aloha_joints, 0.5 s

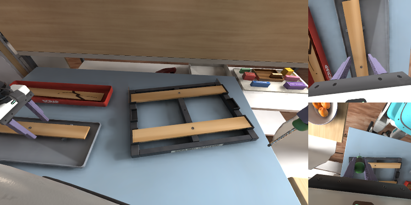R joints 116 54 -85 110 115 -108 -135, 380 -240 288, 0 0 -100, -28 96 0, 29. L joints 108 106 -115 110 -97 85 -74, 287 538 39, 0 0 -100, -98 -19 0, 67. Torso joints 311. Base. Head 16 48. Camera 146 22 497, 64 18 -75, 27 -96 0
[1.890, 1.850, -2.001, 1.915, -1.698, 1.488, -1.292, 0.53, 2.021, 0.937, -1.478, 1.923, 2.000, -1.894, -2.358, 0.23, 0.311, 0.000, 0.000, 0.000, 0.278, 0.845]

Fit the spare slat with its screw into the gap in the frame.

[1.876, 1.847, -2.019, 1.911, -1.704, 1.455, -1.290, 0.21, 2.022, 0.937, -1.477, 1.922, 2.000, -1.894, -2.358, 0.00, 0.311, 0.000, 0.000, 0.000, 0.278, 0.844]
